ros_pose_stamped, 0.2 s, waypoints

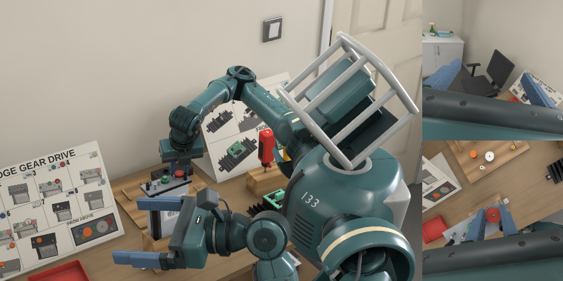R 374 -332 280, 7 -34 -94, -99 -17 -1, 26. L 474 295 598, 95 -30 -11, -30 -95 7, 110. Base. Camera 430 1009 1184, -9 -85 -52, -99 11 0
right_pose: {position: {x: 0.3739, y: -0.3320, z: 0.2797}, orientation: {x: 0.751, y: -0.636, z: 0.139, w: 0.109}}
right_gripper: {position: 0.0262}
left_pose: {position: {x: 0.4735, y: 0.2946, z: 0.5977}, orientation: {x: 0.740, y: -0.091, z: 0.654, w: 0.124}}
left_gripper: {position: 0.1100}
base: {forward: 0.0000, left: 0.0000, turn_left: 0.000}

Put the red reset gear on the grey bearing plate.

right_pose: {position: {x: 0.3739, y: -0.3320, z: 0.2777}, orientation: {x: 0.751, y: -0.636, z: 0.139, w: 0.109}}
right_gripper: {position: 0.0126}
left_pose: {position: {x: 0.4736, y: 0.2947, z: 0.5977}, orientation: {x: 0.740, y: -0.091, z: 0.654, w: 0.124}}
base: {forward: -0.0001, left: -0.0003, turn_left: 0.000}
